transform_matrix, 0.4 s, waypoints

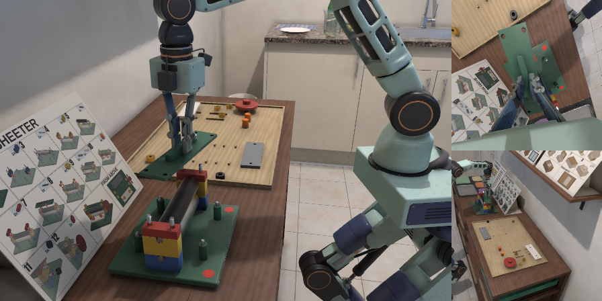R 573 54 199, 1 1 -100, -87 49 0, 13. Base. Camera 550 827 548, -8 -90 -44, -100 10 -1
matrix: -0.494 -0.870 0.005 0.573 -0.869 0.494 0.008 0.054 -0.010 0.000 -1.000 0.199; gripper: 0.013
base: 0.000 0.000 0.000

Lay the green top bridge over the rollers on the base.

matrix: -0.297 -0.955 0.004 0.582 -0.955 0.297 0.014 0.131 -0.015 0.000 -1.000 0.192; gripper: 0.000
